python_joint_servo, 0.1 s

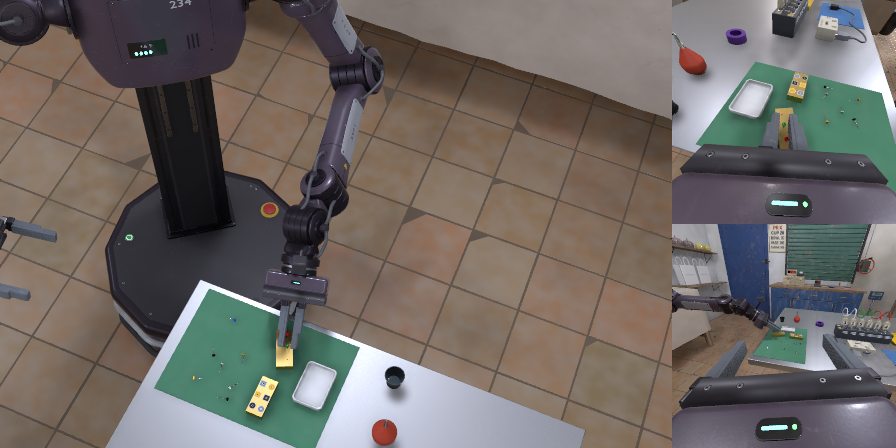R joints 27 98 -69 110 24 52 -115, 432 -280 218, 42 90 -10, 90 -41 12, 110. L joints 3 26 -26 102 -13 -33 -150, 579 105 35, 77 -34 -55, -40 -92 0, 12. Torso joints 754. Camera 1293 -17 1598, -51 14 -85, 24 97 2
right.servo_j([0.469, 1.713, -1.207, 1.922, 0.424, 0.905, -2.013])
right.gripper.move(0.110)
left.servo_j([0.056, 0.461, -0.447, 1.774, -0.227, -0.584, -2.610])
left.gripper.move(0.012)
torso.move(0.754)

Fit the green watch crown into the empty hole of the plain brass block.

left.servo_j([0.056, 0.455, -0.454, 1.776, -0.212, -0.595, -2.616])
left.gripper.move(0.009)
